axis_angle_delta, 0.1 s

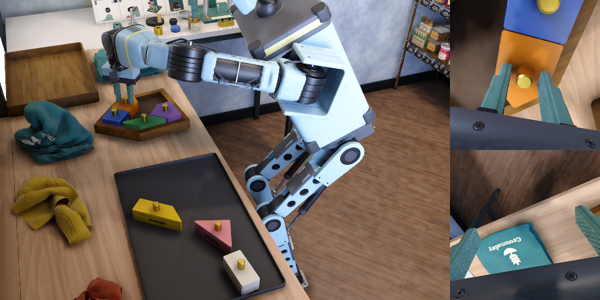R 324 -286 261, 0 0 -100, 0 100 0, 110. L 586 -24 65, 0 0 -100, 91 -42 0, 31. Base. Camera 495 1389 909, -14 -78 -61, -99 17 1

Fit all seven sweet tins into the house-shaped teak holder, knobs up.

right position: 0.0 0.0 0.0
left position: 0.0 0.0 1.4
base: 0.0 0.0 0.0
